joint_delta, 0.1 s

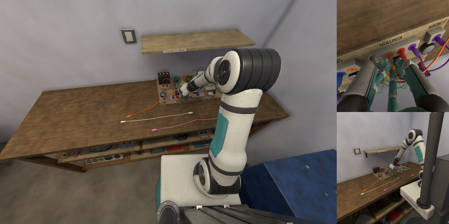R joints 1 24 115 51 19 -74, 656 56 73, 47 25 -84, 74 41 53, 6, tips 0 -13 144, 12 -3 148, 6 9 145, -6 8 145, -10 -4 149. Torso joints 587. Base. Camera 15 185 723, 58 -2 -81, -3 -100 0

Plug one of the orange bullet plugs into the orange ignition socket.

R500505500512497488494t500512492i471508479m487482485r514481483l529510478 B500500500
